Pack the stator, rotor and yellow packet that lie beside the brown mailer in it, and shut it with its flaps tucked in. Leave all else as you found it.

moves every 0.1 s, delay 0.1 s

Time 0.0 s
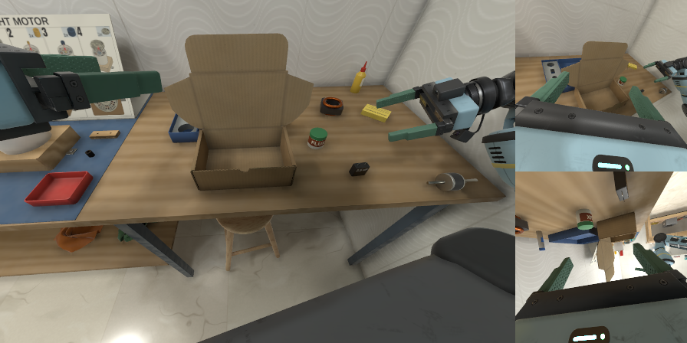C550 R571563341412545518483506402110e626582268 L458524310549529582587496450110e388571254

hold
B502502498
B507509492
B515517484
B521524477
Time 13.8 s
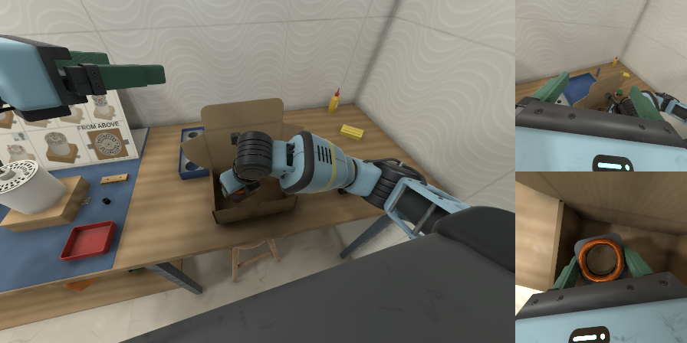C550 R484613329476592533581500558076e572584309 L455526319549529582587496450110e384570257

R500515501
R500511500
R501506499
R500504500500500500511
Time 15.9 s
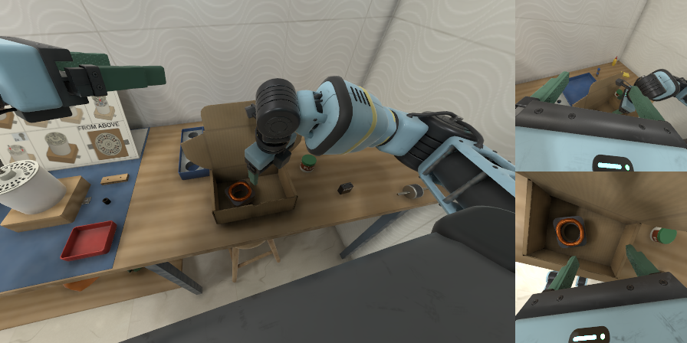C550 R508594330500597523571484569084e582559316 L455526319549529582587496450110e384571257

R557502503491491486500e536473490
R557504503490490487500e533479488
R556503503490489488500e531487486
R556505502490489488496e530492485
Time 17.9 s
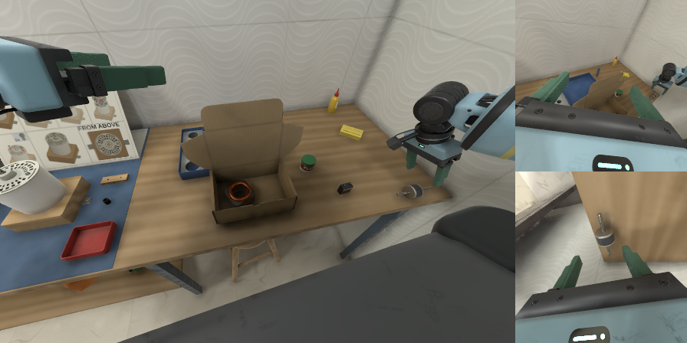C550 R618603332537591482482526595074e636545275 L455526320549529582587496450110e384571257

R500500500
hold
R500501500
R501504500
R501510500500499500497
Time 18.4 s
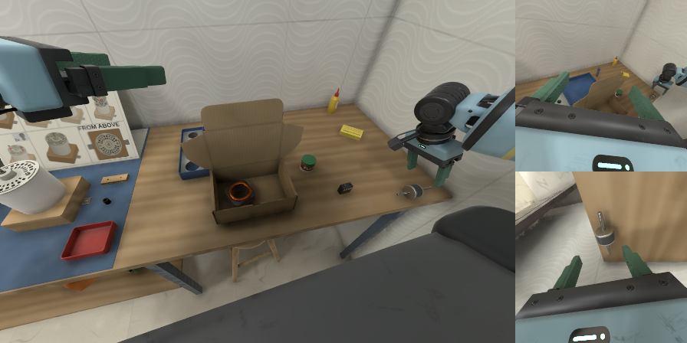C550 R618603332537591482482526595074e636545274 L455526320549529582587496450110e384571257

R503519499
R505526499500499500494
R505526498500499500500
R505523498500499500494
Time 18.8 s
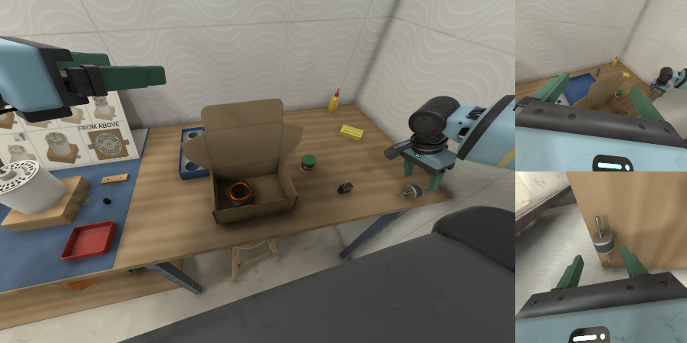C550 R620612331537591483481526595067e636546274 L455526320549529582587496450110e384571257

R505520498
R505518498
R503513499
R502508499
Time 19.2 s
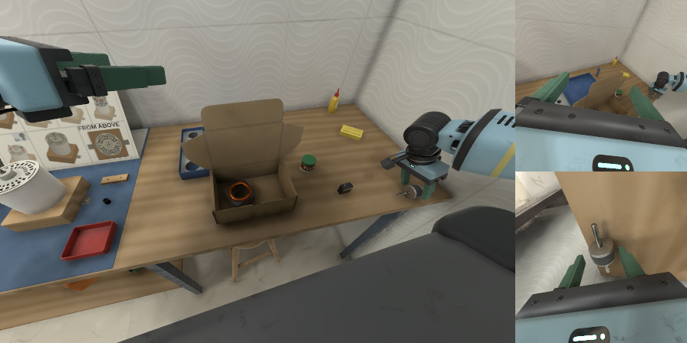C550 R622621331537591483480526594061e636547275 L455526320549529582587496450110e384571257

hold
hold
R500500500500500500460
R500500500500500500460
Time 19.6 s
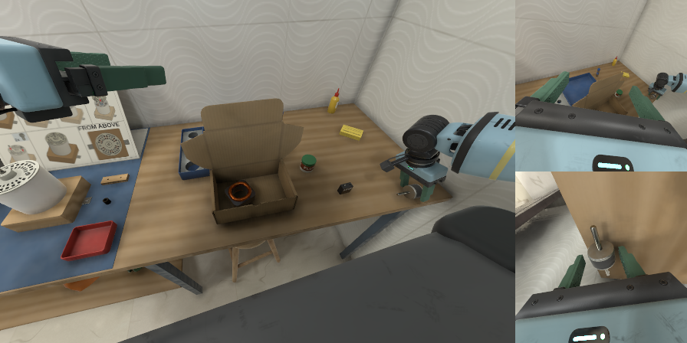C550 R622622330537591483480526594059e636547275 L455526320549529582587496450110e384571257

R500500500500500500460
R500500500500500500490
R500500500500500500490
R500500500500500500490
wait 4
R500494500
R499487500
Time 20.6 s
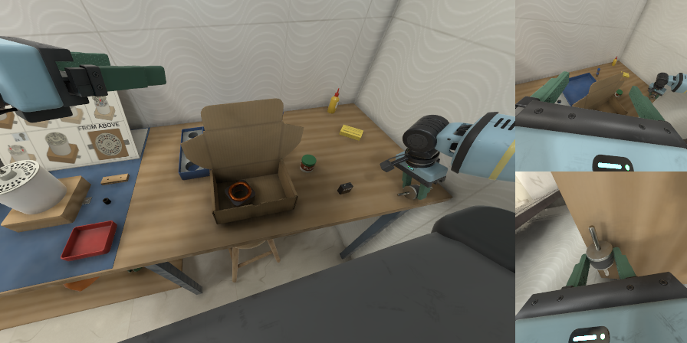C550 R622622330537591483480526594044e636547275 L455526320549529582587496450110e384571257

R495475501500497500500
R488465501499494501500
R473468501498493501500
R460477502498492500500e492495517
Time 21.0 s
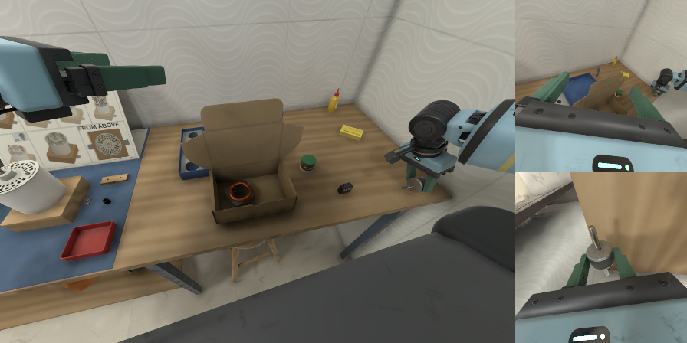C550 R618611331537592484475526593044e637546273 L455526320549529582587496450110e384571257

R452486503498492500500
R450489503499494501500
R450493502499494501500
R450494502500494501500
